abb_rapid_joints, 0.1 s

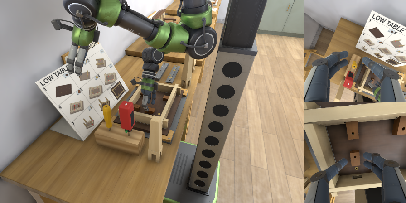R joints -65 -11 85 23 -42 142, 199 100 828, -1 -4 -100, 0 -100 4, 38, tips 0 -28 145, 12 27 147, -12 27 146. L joints 41 -19 139 47 -111 81, 350 333 1121, 34 13 -93, 31 -95 -2, 33, tips 0 26 145, 12 -25 146, -12 -25 146. Torso joints 816. Base. Camera -54 781 1413, 26 -75 -61, -94 -33 0
T_ROB_R: MoveAbsJ [-65.2,-10.9,85.3,23.0,-41.9,142.4], vmax, fine, tool0;
T_ROB_R: g_MoveTo 38.2;
T_ROB_R: Set_thumb [0.0,-28.1,145.2];
T_ROB_R: Set_index [11.5,27.2,146.8];
T_ROB_R: Set_middle [-11.5,27.3,146.4];
T_ROB_L: MoveAbsJ [40.8,-19.2,139.4,47.0,-110.6,80.7], vmax, fine, tool0;
T_ROB_L: g_MoveTo 33.4;
T_ROB_L: Set_thumb [0.0,25.7,145.1];
T_ROB_L: Set_index [11.5,-24.7,146.4];
T_ROB_L: Set_middle [-11.5,-24.7,146.4];
Set_torso [815.7];
Set_base [0.0,0.0,0.0];

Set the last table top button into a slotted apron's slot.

T_ROB_R: MoveAbsJ [-65.5,-9.6,80.1,24.3,-38.3,140.0], vmax, fine, tool0;
T_ROB_R: g_MoveTo 38.5;
T_ROB_R: Set_thumb [0.0,-28.3,145.2];
T_ROB_R: Set_index [11.5,27.9,146.0];
T_ROB_R: Set_middle [-11.5,27.7,146.1];
T_ROB_L: g_MoveTo 33.0;
T_ROB_L: Set_thumb [0.0,25.1,145.1];
T_ROB_L: Set_index [11.5,-24.0,146.3];
T_ROB_L: Set_middle [-11.5,-24.0,146.3];
Set_base [-0.1,0.0,0.0];
